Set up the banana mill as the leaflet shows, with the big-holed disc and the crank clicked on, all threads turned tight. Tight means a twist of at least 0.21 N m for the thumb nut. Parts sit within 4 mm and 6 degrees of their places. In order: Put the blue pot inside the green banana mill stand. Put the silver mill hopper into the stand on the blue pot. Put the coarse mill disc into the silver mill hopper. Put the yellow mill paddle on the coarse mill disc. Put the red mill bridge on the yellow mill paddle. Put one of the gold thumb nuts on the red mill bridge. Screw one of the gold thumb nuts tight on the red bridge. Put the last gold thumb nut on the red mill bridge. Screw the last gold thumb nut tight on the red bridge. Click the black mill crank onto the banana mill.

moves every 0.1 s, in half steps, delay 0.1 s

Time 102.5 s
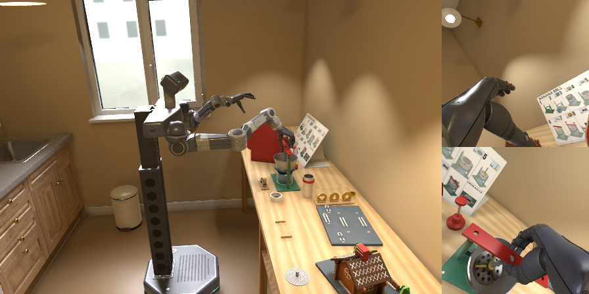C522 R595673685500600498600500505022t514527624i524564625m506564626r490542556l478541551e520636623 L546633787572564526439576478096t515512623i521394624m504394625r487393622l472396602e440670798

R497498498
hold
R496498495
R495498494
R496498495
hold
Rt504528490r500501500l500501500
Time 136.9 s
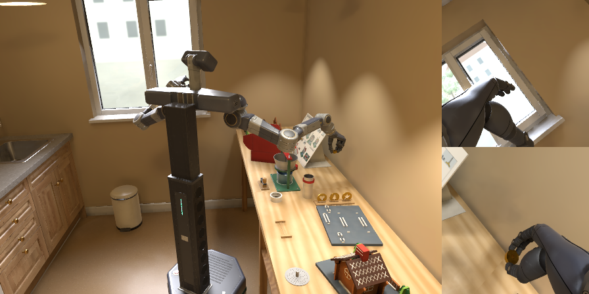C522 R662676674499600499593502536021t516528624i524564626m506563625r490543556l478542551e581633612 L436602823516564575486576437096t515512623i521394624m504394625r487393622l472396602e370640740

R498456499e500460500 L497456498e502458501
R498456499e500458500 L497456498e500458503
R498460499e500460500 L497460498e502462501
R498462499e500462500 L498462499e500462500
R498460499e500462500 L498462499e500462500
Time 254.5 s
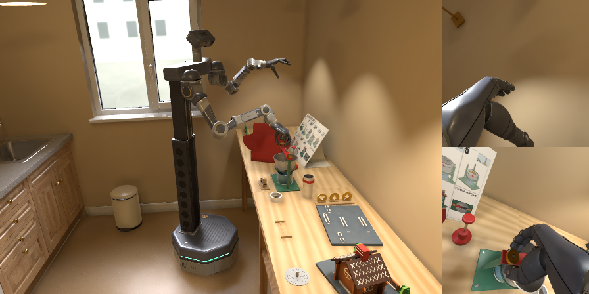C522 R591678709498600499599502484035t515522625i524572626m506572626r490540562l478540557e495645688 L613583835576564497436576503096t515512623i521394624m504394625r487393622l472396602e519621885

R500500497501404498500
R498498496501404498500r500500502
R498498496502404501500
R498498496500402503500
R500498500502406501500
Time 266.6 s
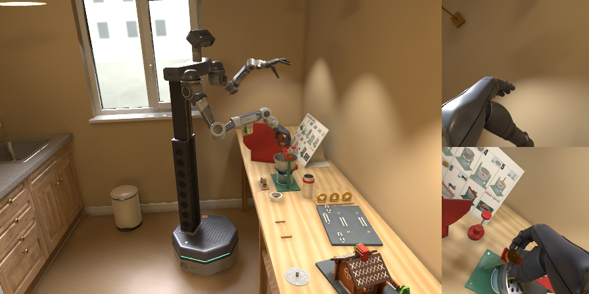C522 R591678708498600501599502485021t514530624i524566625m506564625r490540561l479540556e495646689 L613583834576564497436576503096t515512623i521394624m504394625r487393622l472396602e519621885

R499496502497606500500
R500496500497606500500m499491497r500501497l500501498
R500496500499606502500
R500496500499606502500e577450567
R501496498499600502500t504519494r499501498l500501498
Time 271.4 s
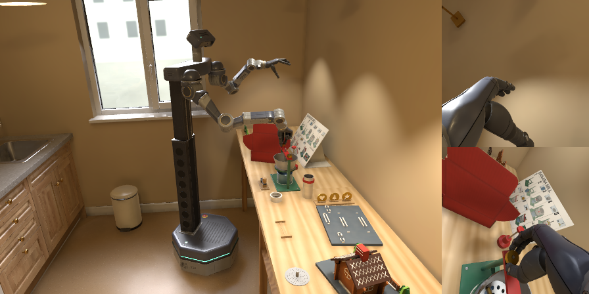C522 R592678709498600500552501586021t515529624i523565625m506565626r490540565l478539558e506632683 L613583835576564497436576503096t515512623i521394624m504394625r487393622l472396602e519621885

R497498500498522499500i498483494m499481491r500500497l501501497
R497498500498558499500r500500497
R496498499500580500500t504536484i497483494m499480491l500500498e449542491
R496498499501586498500r500500497l500500498
R497500500500588500500t504539481i496481493m499478490l500500498
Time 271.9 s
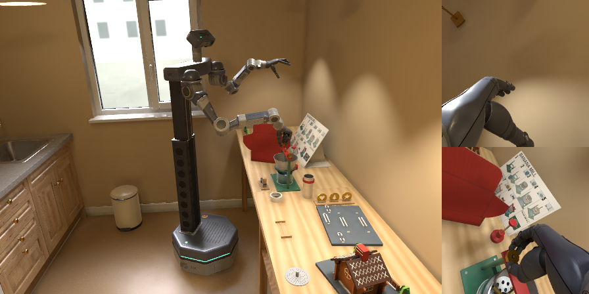C522 R592678709498600500583502555020t515530624i524564625m506565626r490540561l479540555e496641682 L613583835576564497436576503096t515512623i521394624m504394625r487393622l472396602e519621885

R498498499500588500500r500501497l500501498
R498498499500588500500l500501498
R498498499500588500500
R500498497501566498500i497480492m502481490r499501499l500501499e516502522
R500498497501530498500
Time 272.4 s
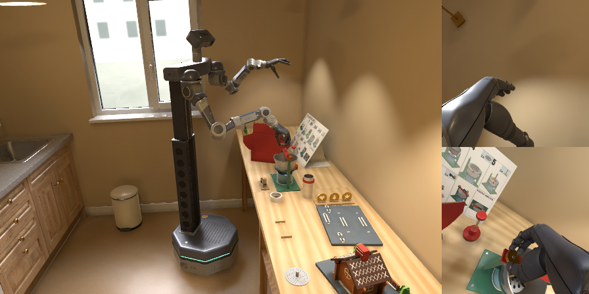C522 R591678709498600500599502484019t514530624i524564625m503563625r490541557l478541552e495646688 L613583835576564497436576503096t515512623i521394624m504394625r487393622l472396602e519621885

hold
Rm499480490r500501499
R498498499499500502500
R498498499499510502500
R498498499500526500500
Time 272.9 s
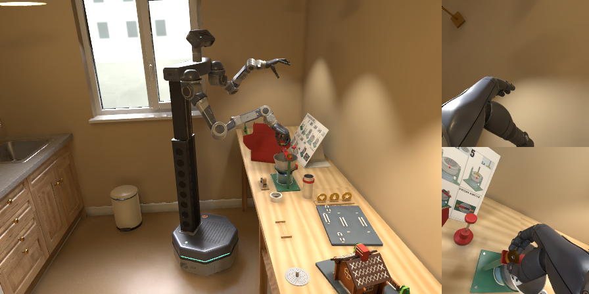C522 R592678709499600500596501471019t513530624i525563625m505564625r490542556l478542551e496646689 L613583834576564497436576503096t515512623i521394624m504394625r487393622l472396602e519621885

R498498499500536500500t508539481r500501499
R498498499500538500500
R498498499500528500500
R498498499500514500500t511539481
hold
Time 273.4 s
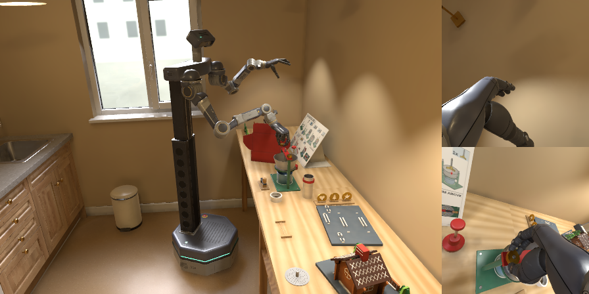C522 R592678709498600500584501445018t511530624i525563625m505564625r490543556l478542551e499645694 L613583835576564497436576503096t515512623i521394624m504394625r487393622l472396602e519621885

hold
R498498499502516501500
R500498500500530500500
R500498500500522500500
hold
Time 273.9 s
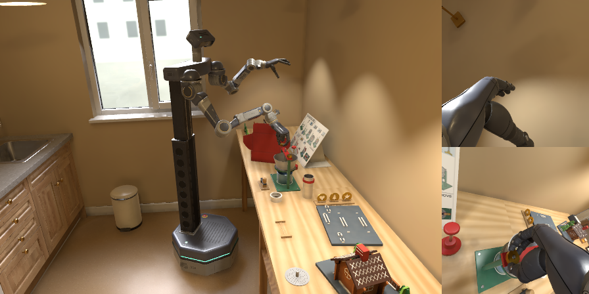C522 R592678709498600500575501434018t511530624i525563625m505564625r490543556l478542551e502644696 L613583835576564497436576503096t515512623i521394624m504394625r487393622l472396602e519621885

R498498499500502500500t513539480
hold
R498498499500504500500
R500498500500516500500
R500498500500528500500
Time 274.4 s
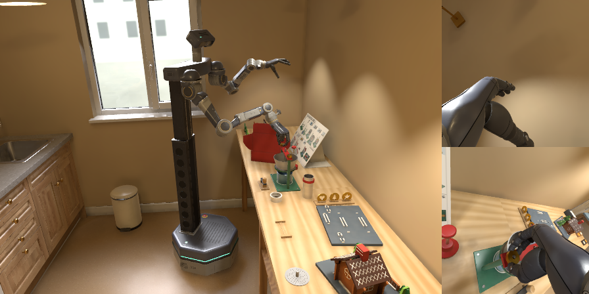C522 R592678709498600500572501431018t512530624i525563625m505564625r490543556l478542551e503644697 L613583834576564497436576503096t515512623i521394624m504394625r487393622l472396602e519621885

R500498500501522498500
Rt513539480i496480492m500479490
R498498499500502500500
hold
R501498498500504500500
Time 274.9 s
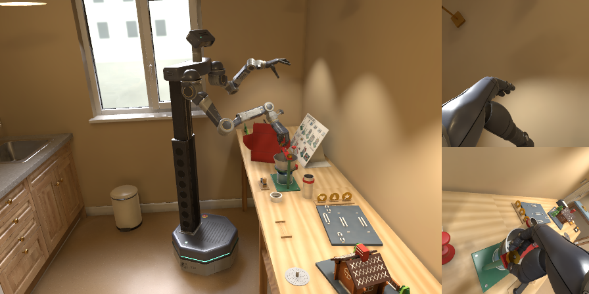C522 R592678709498600500564501423017t512530624i525562625m502563625r490543556l478542551e505643699 L613583835576564497436576503096t515512623i521394624m504394625r487393622l472396602e519621885

R501498498500516500500
R500498497500528500500
R500498497500522500500t514540480i495480491
hold
hold
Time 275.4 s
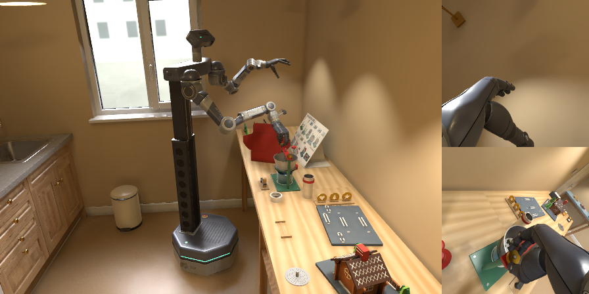C522 R592678709498600500552501415018t512530624i524562625m502563625r490543556l478542551e508642701 L613583835576564497436576503096t515512623i521394624m504394625r487393622l472396602e519621885

R498498496501502498500
hold
R498498496500504500500
R498498496500518500500e518484506
R498498496500530500500
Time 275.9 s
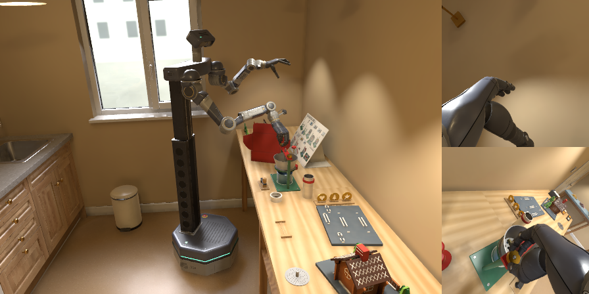C522 R592678709498600500550501414018t512530624i524562625m502563625r490543556l478542551e509641702 L613583835576564497436576503096t515512623i521394624m504394625r487393622l472396602e519621885

R498498496500524500500
hold
hold
R495498496500518500500
R494498495500532500500t516540479m503479489
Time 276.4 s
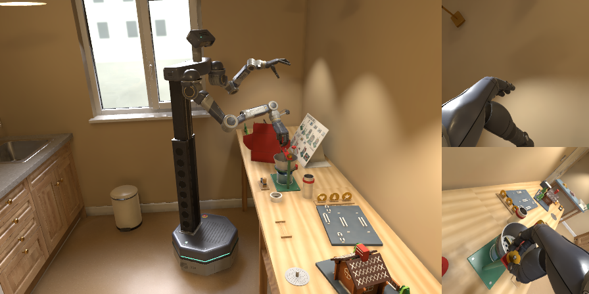C522 R592678709498600500538500408018t511530624i524562625m502563625r490543556l478542551e511639704 L613583835576564497436576503096t515512623i521394624m504394625r487393622l472396602e519621885

R494498495500526500500
hold
hold
hold
R494498495502502501500t508522493i498489497m505488495
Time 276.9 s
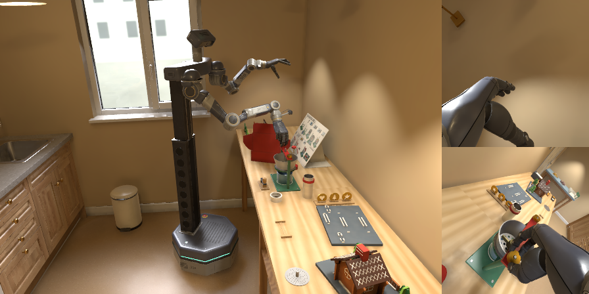C522 R592678709499600500526500403017t512530624i524562625m500563625r490543556l478542551e513637706 L613584835576565497436576503096t515512623i521394624m504394625r487393622l472396602e519621885

R494498495502500501500t499500500i500499500m500500501
R494498495500500500500t500499500i500501500m499501500
R494498495500492500500t500498500i499503500m498502500
R492498497500462500500t501498499i499504499m498504499
R494498498500428500500t501493499i499508500m500508500r500499502l500499501
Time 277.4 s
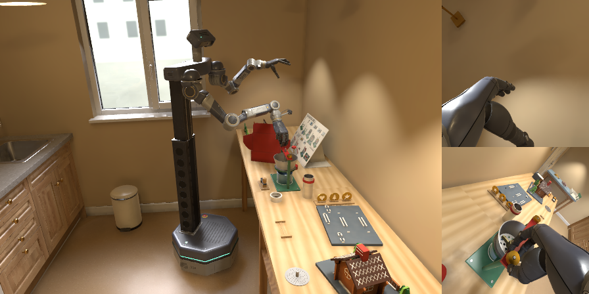C522 R592678708498600500529501404023t511527624i524565625m500564625r490543556l478542551e512638705 L613583835576564497436576503096t515512623i521394624m504394625r487393622l472396602e519621885

R494500498500412500500t502491500i500510500m502508500r500496503l500499504e446530446
R496498499500410500500t503494500i500507500m505506500r500498506l500499503
R497498500501410498500t502498501i500502501r500499504l501499505
R497498500501410498500m504501500r500500503l500500503
R497498500498410499500i500499500m503500500r500500502l500500503e469496458
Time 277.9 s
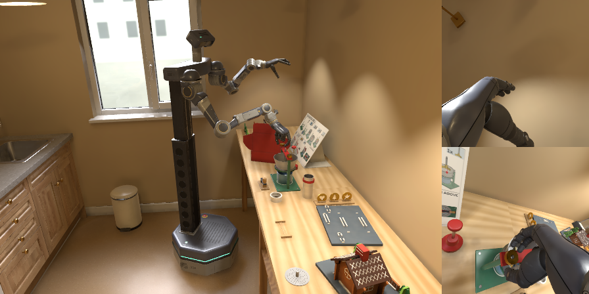C522 R592678708498600500588502452041t514519624i524575625m503573625r490540561l478540555e498645692 L613583834576564497436576503096t515512623i521394624m504394625r487393622l472396602e519621885

R498498499498418499500t501501500m502500500r500500502l500500502
R498498496501450498500r500500502
R497498498503482500500r500500502
Rr500500502l501500501
R497498500500500500500r500500502
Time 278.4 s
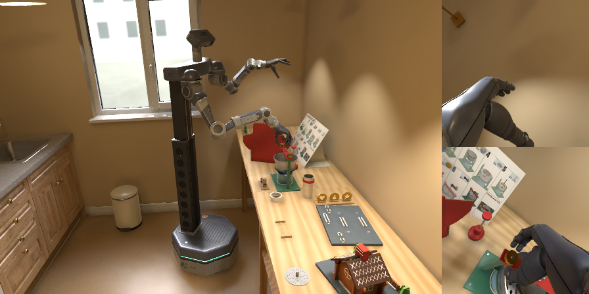C522 R592677708498600500600502507039t515520624i524574625m506574625r490540564l478540558e494644685 L613583834576564497436576503096t515512623i521394624m504394625r487393622l472396602e518621885

R497500500t500504500i500497500m500496500l501499501
R496502502t500505500i500496500m500495500
R496504502t500505500
Rt500504500i500496500m500495500
Rt500504500i500496500m500495500
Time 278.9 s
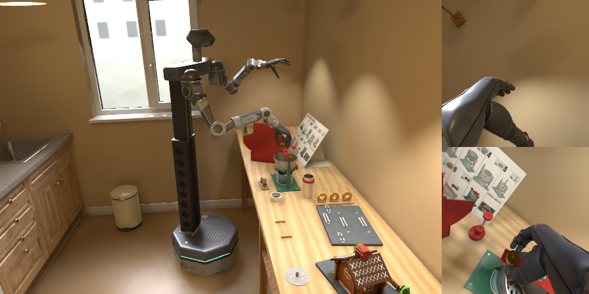C522 R592678709498600500600502507030t515525624i524570625m506569625r490540566l479539560e494644685 L613583835576564497436576503096t515512623i521394624m504394625r487393622l472396602e518621885

Rt500504500i500496500m500495500
Rt500499500i500496500m500498500
Ri500496501m501500500
Ri500496501
R496500499t500502500i500500499m500499500
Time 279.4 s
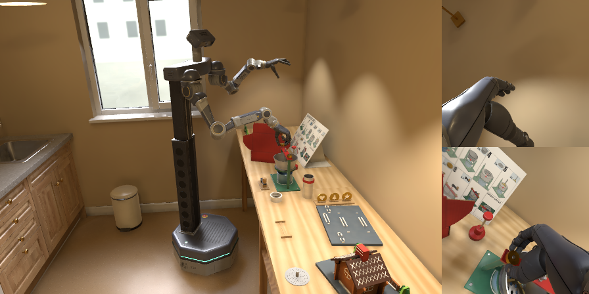C522 R592678709498600500600502507025t515525625i524565626m506566626r490540566l479539560e494644685 L613583835576564497436576503096t515512623i521394624m504394625r487393622l472396602e518621885

Rt501517496i499493497m499491497r500500499l500500499
Rt502529490i498487495m499486494r500500497l500500497
Rt502525491i498488496l501500497
Rt502527490i498487496m499485494r500500497
Rt502527489i498486495m499485493r500500497l501501497
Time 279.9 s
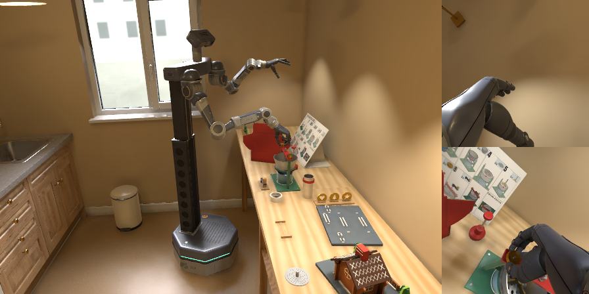C522 R592678709498600500600502507020t516529624i524563625m506565625r490540563l479539557e493644685 L613583835576564497436576503096t515512623i521394624m504394625r487393622l472396602e518621885

Rt502528489
Rt502529489m500484493r500500497l500500498
Ri497486495r500500497l500500498
R497496498
Rt502530488i497485495r500501498l500501498
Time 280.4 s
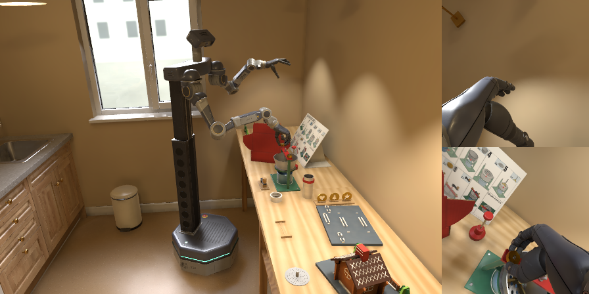C522 R592678709498600500600502507020t516529624i523563625m506565625r491540558l479540553e493644685 L613584835576564497436576503096t515512623i521394624m504394625r487393622l472396602e518621885

hold
Rt502531487i498484494m500483492r499501499
Rr499501499l500501499
R497498498500508500500
R497496498500524500500t501532486r500501499
R495496496500536500500t502534485i497483494m499482492r500501499
R496498495500538500500t503535484m499481491r500502499
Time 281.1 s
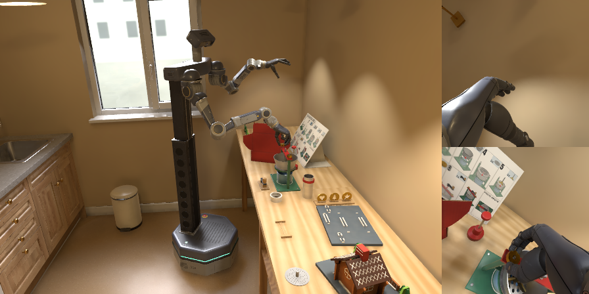C522 R592678709498600500600502495020t514529624i524562625m507565625r490541557l478541551e494645687 L613583835576564497436576503096t515512623i521394624m504394625r487393622l472396602e518621885

R498496493500530500500t506537483i497482493m499479490
R496496492500516500500t508537482
Ri497484493
Rt509537482
hold
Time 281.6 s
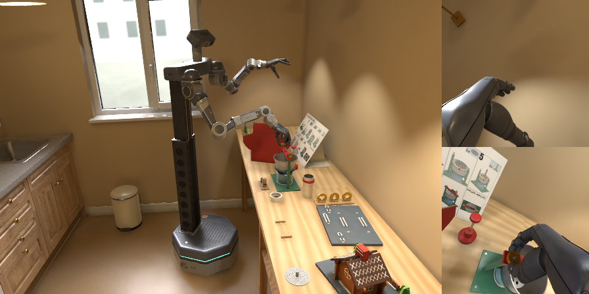C522 R592678709498600500598502478019t511530624i524561625m509566625r490543556l478541551e495646689 L613584835576565497436576503096t515512623i521394624m504394625r487393622l472396602e519621885

R496496492500510500500t510537482m496478489
R495496491500526500500
R495496491498528499500e512496504
hold
Rt512537482m496476488
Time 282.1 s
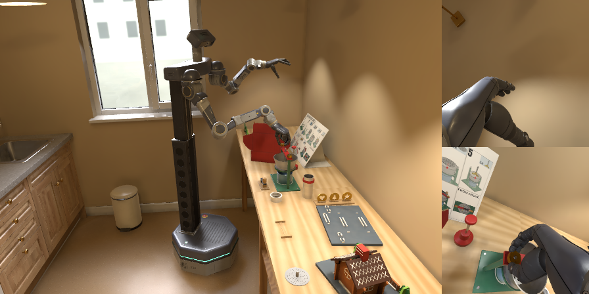C522 R592678710499600500594501465018t510530623i523561624m509567625r490543556l478541551e496646690 L613584835576565497436576503096t515512623i521394624m504394625r487393622l472396602e519621885

hold
hold
R494498488499520502500t513537482
R494498488499534502500
R494496488500526500500
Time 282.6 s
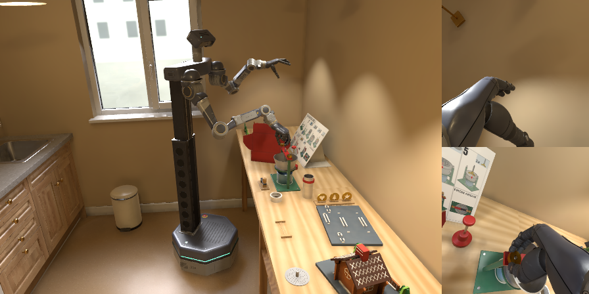C522 R592678710499600500591501458018t511531623i524561624m503566625r490543556l478541551e498646692 L613584835576564497436576503096t515512623i521394624m504394625r487393622l472396602e519621885

Rt513536482m503478489
hold
hold
Rt509529488i497486495m498483492
Rt502511497i498494498m498494498
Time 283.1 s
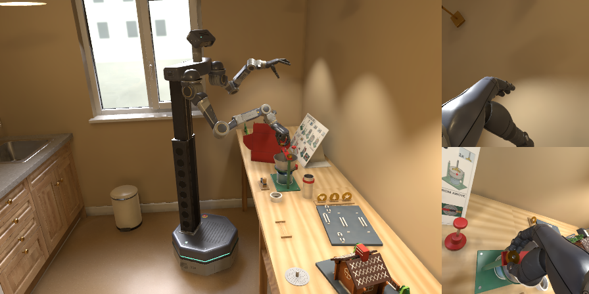C522 R591678708499600500587501451020t515529624i524564625m509564625r490543556l478541551e498646692 L613583834576564497436576503096t515512623i521394624m504394625r487393622l472396602e519621885

R497496500t496500500i500499500m499502501
Rt496499500i500500499m499505501
Rt497498499i500501499m500505500
Rt499497499i500502499m499506500
Rt501491500i500508500m500507500r500498503l500499502
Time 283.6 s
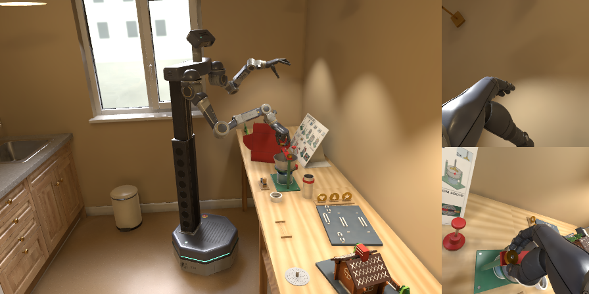C522 R592678708499600500587501451026t512526624i525566625m507568625r490543556l478541551e498645692 L613584835576564497436576503096t515512623i521394624m504394625r487393622l472396602e519621885

Rt502493501i499508501m500505500r500498506l500498505
Ri499505501r500499504l500499504
Rt502499500r500500503
Rr500500502l500500502
hold
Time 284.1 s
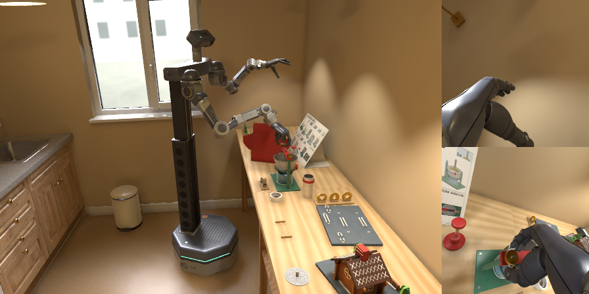C522 R592678708499600500587501451040t515519624i524574625m507574625r490541562l478540556e498645692 L613583835576564497436576503096t515512623i521394624m504394625r487393622l472396602e519621885

R496498499r500500502
Rr500500502l501500502
Rr500500502
R498498499r500500502
Rl500500501
R497492498t500502500i500498500m500498500r500499501l500499501
R492466497t500508499i500496499m500496499r500499500l500499500
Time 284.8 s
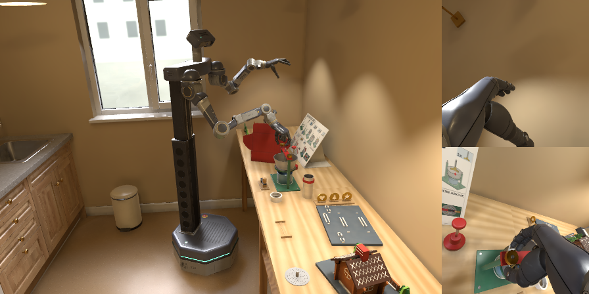C522 R591677708499600500587501451039t515520624i524573625m507574625r490541565l478539559e498645692 L613583835576564497436576503096t515512623i521394624m504394625r487393622l472396602e519621885

R483442492500496500500t500502500i500498500m500498500r500499501l501500500
R457448477500484500500t501509499i500495499m500496499r500500499
R429472461502474501500t500498501i500501501m500501501r500500501
R411492452502468501500e415532470
R407502451500466500500e407534479
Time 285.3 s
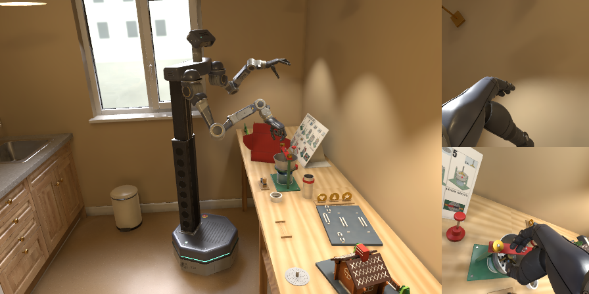C522 R581667703498600500593502463030t515525624i524570625m507571625r490540566l479539559e492647688 L613584835576565497436576503096t515512623i521394624m504394625r487393622l472396602e519621885

R408504452500466500500i500501500
R408504452500466500500t500499500
R409504451499466502500
R414510454500466503500
R428538462500470503500
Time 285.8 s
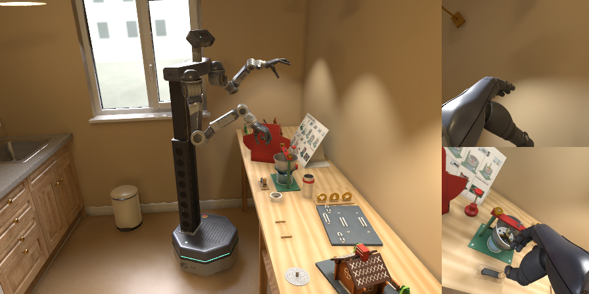C522 R554669689499600501600501498035t515522624i524572626m507572626r490540566l479539559e463657689 L613583835576564497436576503096t515512623i521394624m504394625r487393622l472396602e519621885

R450568469500478500500
R485586483500488500500
R515594497e491510525
R529596502e500504513
R530594500e507502508
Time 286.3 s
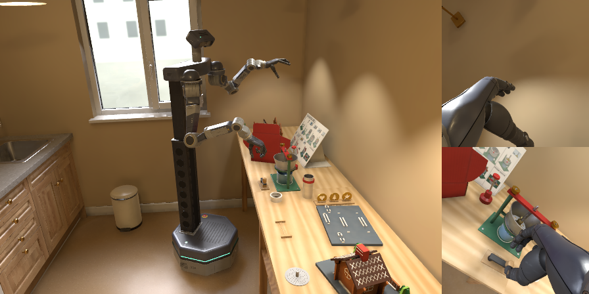C522 R552692686498600501600502509035t515522624i524572626m507572626r490540566l479539559e456662699 L613583835576564497436576503096t515512623i521394624m504394625r487393622l472396602e519621885

R528586504
R523576503
R518558503
R512538501
R506518499
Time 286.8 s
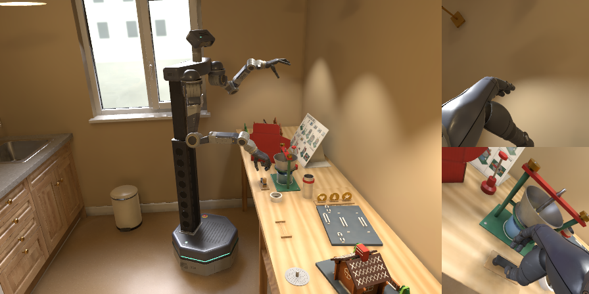C522 R558710686498600501600502509035t515522624i524572626m507572626r490540566l479539559e458662699 L613583834576564497436576503096t515512623i521394624m504394625r487393622l472396602e519621885

R501504498500500500500
hold
hold
R496522499
R497544500498500499500
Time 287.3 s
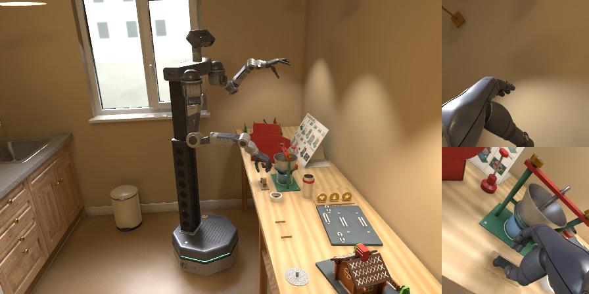C522 R558713686498600501600502509035t515522624i524572626m507572626r490540566l479539559e459662699 L613583835576564497436576503096t515512623i521394624m504394625r487393622l472396602e519621885

R497550500
R497544500
R498536499
R498528499
R497514498
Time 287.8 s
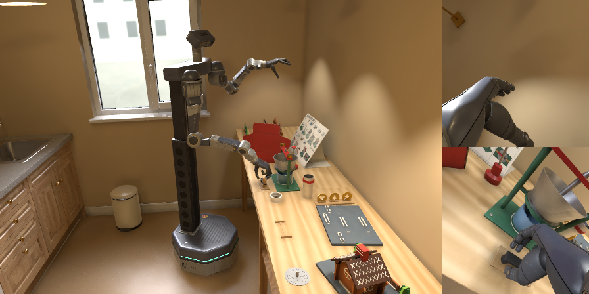C522 R558724686498600501600502509035t515522624i524572626m507572626r490540566l479539559e459662700 L613583834576564497436576503096t515512623i521394624m504394625r487393622l472396602e519621885

R496504499
hold
hold
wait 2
R500500500
hold
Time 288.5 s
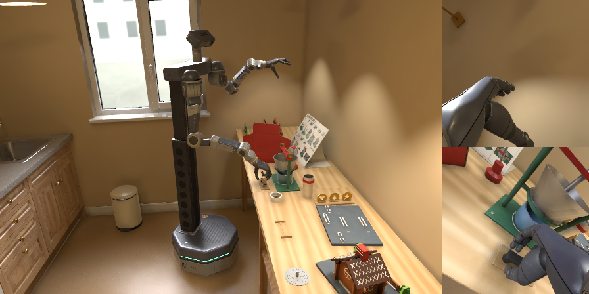C522 R558725686498600500600502509035t515522624i524572626m507572626r490540566l479539559e459662700 L613583834576564497436576503096t515512623i521394624m504394625r487393622l472396602e519621885

hold
hold
R497498500t500505500i500494500m500494500
hold
Rt500505500i500494500m500494500
Rt500505500i500494500m500494500
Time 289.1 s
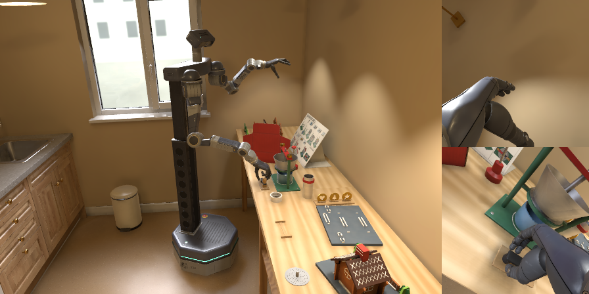C522 R558725687498600500600502509025t515526624i524566626m507566626r490540566l479539559e459662700 L613583835576564497436576503096t515512623i521394624m504394625r487393622l472396602e519621885

Rt500504500i500494500m500494500
Rt500504500i500494500m500494500
Rt500505499i500497499m500497499
Rt501516495i499493497m499493496r500500498l500500498
Rt503526490i498488495m499489494r500500497
Rt503529489i497486495m499487494l500500497
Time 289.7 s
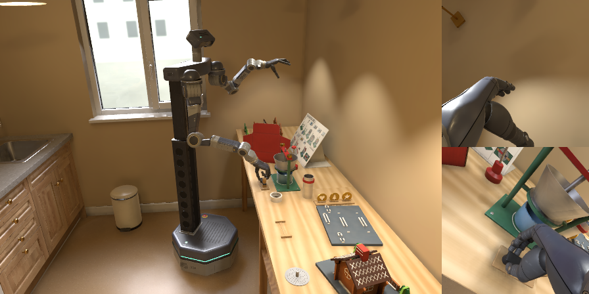C522 R558725687498600500600502509018t515529625i524562626m507562626r490540566l479539559e459662700 L613583835576564497436576503096t515512623i521394624m504394625r487393622l472396602e519621885

Ri497485495m499486494r500500497
Rr500500497l501500498
Rr500500497l501501498
Rm500487494r500500497l501501498
hold
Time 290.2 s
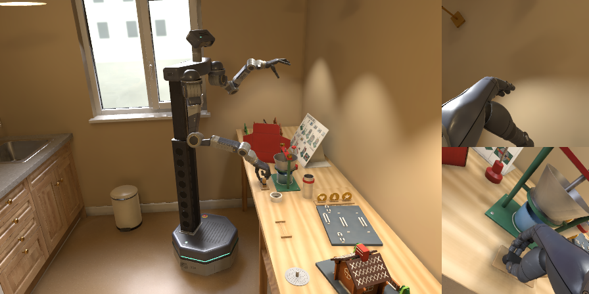C522 R558725687498600500600502509016t515530624i523561626m506561625r490540560l479540554e459662700 L613583834576564497436576503096t515512623i521394624m504394625r487393622l472396602e519621885

R498482499t503528489r500501497l500500498
R498450499
R493424500e492498494
R486410499r499501498l500501498
R477404497
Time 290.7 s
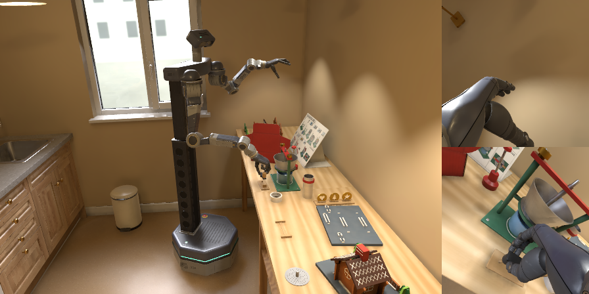C522 R557710686499600500600501509016t515530624i523561626m507561625r490541557l479541552e458662700 L613583834576564497436576503096t515512623i521394624m504394625r487393622l472396602e519621885

R470400497
R465400496502498501500r500502499
R462400496
R475400496e504486462
R500404497e520474435
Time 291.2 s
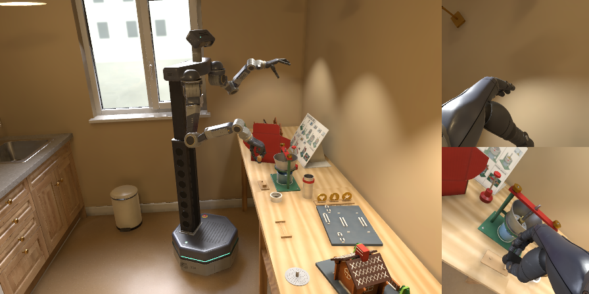C522 R550686686499600501600501510016t515530624i523561626m507561625r490543556l479541551e456662700 L613583835576564497436576503096t515512623i521394624m504394625r487393622l472396602e519621885

R534420498500502500500e544464420
R571444499e568456421
R594458502502502501500e585448432
R600460504501504498500e590444448
R599460505
